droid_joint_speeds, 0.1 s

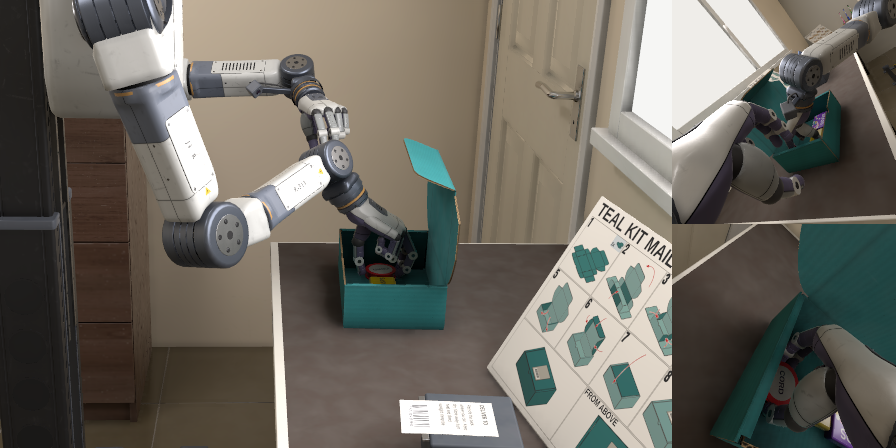R joints 17 -1 -53 88 -18 -78 58, 474 63 18, 0 0 -100, 100 -4 0, 49, tips 15 14 124, 24 78 125, 6 78 125, -10 43 56, -22 42 50. L joints -17 44 9 110 110 -68 -77, 380 246 168, 16 -51 -85, -25 81 -53, 43, tips 15 -18 125, 23 -76 125, 6 -76 126, -10 -40 66, -21 -39 59. Torso joints 767. Base. Camera 240 -1583 720, 9 93 -35, 100 -8 3

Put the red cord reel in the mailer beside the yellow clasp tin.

[0.00, 0.00, 0.00, 0.00, 0.00, 0.00, 0.00, 0.43, -0.002, -0.029, 0.000, -0.001, 0.022, -0.001, 0.000, 0.022, 0.001, 0.000, 0.000, 0.000, 0.000, 0.000, 0.000, 0.00, 0.00, 0.00, 0.00, 0.00, 0.00, 0.00, 0.55, 0.000, 0.000, 0.000, 0.000, 0.000, 0.000, 0.000, 0.000, 0.000, 0.000, 0.000, 0.000, 0.000, 0.000, 0.000, 0.000, 0.000, 0.000, 0.00]
